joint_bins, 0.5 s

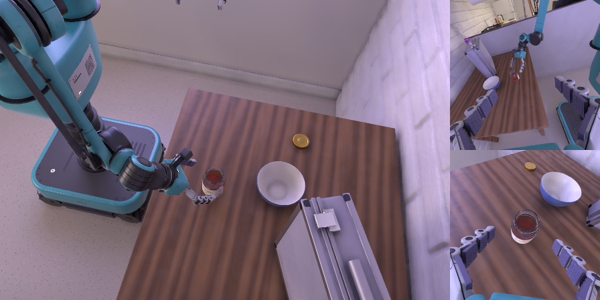R joints 29 54 159 41 76 106, 604 -316 90, 52 43 -74, 63 -78 0, 116. L joints 19 24 135 64 105 79, 489 102 362, 3 -90 -43, -100 -1 -5, 116. Torso joints 192. Camera 697 -763 1005, -5 52 -85, 98 19 7

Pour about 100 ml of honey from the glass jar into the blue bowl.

116 151 133 125 120 138 255 128 128 128 128 128 128 255 128
